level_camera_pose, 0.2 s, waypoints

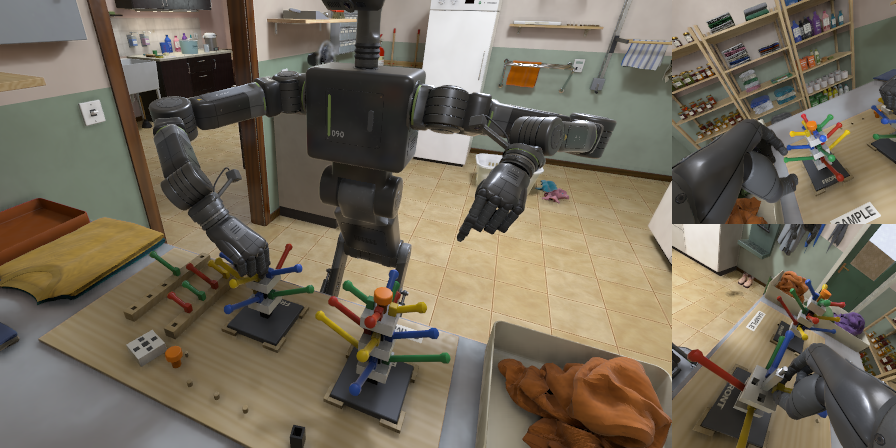R -158 477 609, 8 99 12, 88 -1 -47, 1, tips 15 35 124, 16 58 125, 7 44 67, -9 40 59, -21 38 54. L 236 333 553, -41 91 -8, 40 26 88, 18, tips 15 -24 124, 16 -70 125, 6 -44 74, -10 -40 66, -22 -39 60. Base. Camera 644, 1 50 86, 100 -2 0
R461619402508599512588499453001t500500500i500500500m500500500r500500500l500500500 L559583388459591492540526588018t500500500i500500500m500500500r500500500l500500500 B500500500

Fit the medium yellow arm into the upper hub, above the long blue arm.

Rt500499500i500501500l500500499 Ll501500499
